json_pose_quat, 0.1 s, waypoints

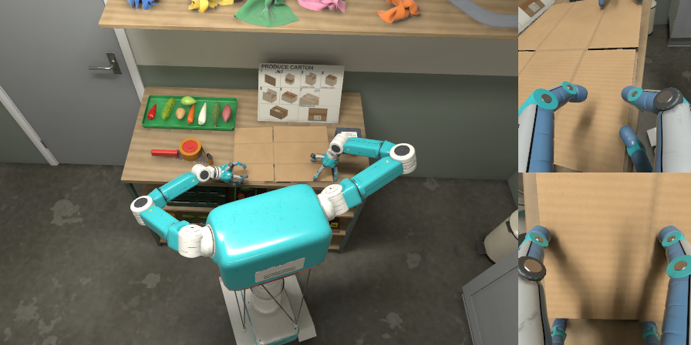R 334 -392 22, 6 17 -98, 50 -86 -12, 126, tips 0 -73 123, 73 0 123, 0 71 124, -73 0 123. L 415 -10 47, 2 -88 -48, -84 -27 47, 109, tips 0 31 123, 32 0 123, 0 -91 111, -32 0 123. Base. Camera -575 225 1642, 51 -16 -84, -30 -95 0
{"right": {"position": [0.334, -0.392, 0.022], "rotation": [0.075, -0.962, -0.257, -0.052], "gripper": 0.126, "thumb": [0.000, -0.073, 0.123], "index": [0.073, 0.000, 0.123], "middle": [0.000, 0.071, 0.124], "ring": [-0.073, 0.000, 0.123]}, "left": {"position": [0.415, -0.010, 0.047], "rotation": [0.447, 0.757, -0.405, 0.250], "gripper": 0.109, "thumb": [0.000, 0.031, 0.123], "index": [0.032, 0.000, 0.123], "middle": [0.000, -0.091, 0.111], "ring": [-0.032, 0.000, 0.123]}, "base": [0.000, 0.000, 0.000]}

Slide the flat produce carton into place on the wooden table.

{"right": {"position": [0.353, -0.359, 0.023], "rotation": [0.076, -0.957, -0.275, -0.050], "gripper": 0.119, "index": [0.072, 0.000, 0.123], "middle": [0.000, 0.068, 0.125]}, "left": {"position": [0.419, 0.026, 0.044], "rotation": [0.451, 0.766, -0.385, 0.248], "gripper": 0.105, "thumb": [0.000, 0.032, 0.123], "middle": [0.000, -0.088, 0.113]}}
